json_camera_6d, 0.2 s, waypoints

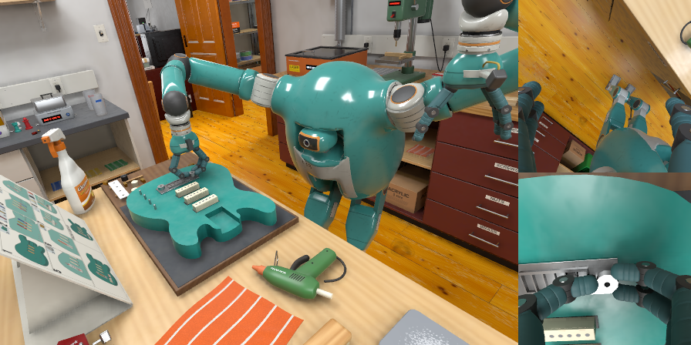R -214 9 1008, 10 87 48, 79 -36 50, 12, tips 0 -15 129, 12 14 130, -12 15 131. L 386 -78 608, 11 87 47, -99 3 16, 126, tips 0 75 145, 12 -74 147, -12 -74 147. Base. Camera 1397, -11 -87 -48
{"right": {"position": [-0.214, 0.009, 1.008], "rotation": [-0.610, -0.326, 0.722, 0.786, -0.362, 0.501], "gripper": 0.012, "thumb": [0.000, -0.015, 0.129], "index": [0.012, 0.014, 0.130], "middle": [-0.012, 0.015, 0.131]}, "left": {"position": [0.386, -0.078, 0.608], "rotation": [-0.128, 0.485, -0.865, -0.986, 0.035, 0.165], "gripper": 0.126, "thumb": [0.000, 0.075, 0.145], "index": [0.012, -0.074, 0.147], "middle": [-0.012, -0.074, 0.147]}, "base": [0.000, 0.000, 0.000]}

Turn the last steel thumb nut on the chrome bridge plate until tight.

{"right": {"position": [-0.215, 0.006, 1.009], "rotation": [0.296, -0.484, 0.824, 0.950, 0.056, -0.309], "gripper": 0.000, "thumb": [0.000, -0.011, 0.128], "index": [0.012, 0.011, 0.129], "middle": [-0.012, 0.010, 0.128]}, "left": {"position": [0.387, -0.078, 0.607], "rotation": [-0.126, 0.487, -0.865, -0.987, 0.029, 0.160], "gripper": 0.126, "thumb": [0.000, 0.075, 0.145], "index": [0.012, -0.074, 0.147], "middle": [-0.012, -0.074, 0.147]}, "base": [0.000, 0.000, 0.000]}
